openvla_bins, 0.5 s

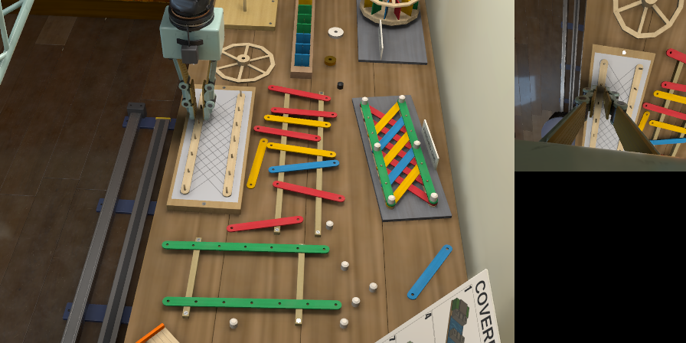R -129 -143 1559, 1 68 73, 100 6 -6, 17. Camera 1079, 0 -69 -73

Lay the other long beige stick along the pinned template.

128 129 129 128 128 128 47
